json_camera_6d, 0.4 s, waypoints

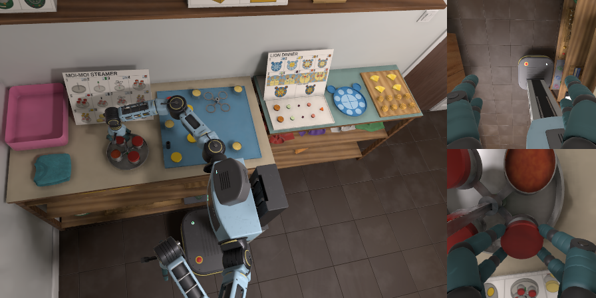R -546 -57 1657, -14 43 89, -99 -6 -13, 41, tips 19 -28 130, 19 29 131, -19 29 131, -19 -28 130. L -206 413 1180, -14 43 89, -21 -89 40, 112, tips 19 66 131, 19 -66 131, -19 -66 131, -19 66 131. Base. Camera 1607, 14 -43 -89
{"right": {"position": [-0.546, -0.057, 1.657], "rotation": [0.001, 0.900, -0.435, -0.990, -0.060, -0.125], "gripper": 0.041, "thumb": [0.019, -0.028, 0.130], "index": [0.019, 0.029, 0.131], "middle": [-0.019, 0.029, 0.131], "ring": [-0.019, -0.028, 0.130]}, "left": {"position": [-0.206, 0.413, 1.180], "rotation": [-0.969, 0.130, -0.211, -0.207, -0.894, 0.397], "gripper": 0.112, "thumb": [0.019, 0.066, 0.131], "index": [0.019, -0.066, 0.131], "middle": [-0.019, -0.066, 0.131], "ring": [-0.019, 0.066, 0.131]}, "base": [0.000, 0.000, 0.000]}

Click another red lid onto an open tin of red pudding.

{"right": {"position": [-0.546, -0.054, 1.663], "rotation": [0.000, 0.901, -0.433, -0.991, -0.059, -0.122], "gripper": 0.026, "thumb": [0.018, -0.015, 0.128], "index": [0.019, 0.008, 0.125], "middle": [-0.019, 0.007, 0.125], "ring": [-0.018, -0.008, 0.124]}, "left": {"position": [-0.207, 0.413, 1.180], "rotation": [-0.969, 0.131, -0.210, -0.207, -0.894, 0.397], "gripper": 0.112, "thumb": [0.019, 0.066, 0.131], "index": [0.019, -0.066, 0.131], "middle": [-0.019, -0.066, 0.131], "ring": [-0.019, 0.066, 0.131]}, "base": [0.000, 0.000, 0.000]}
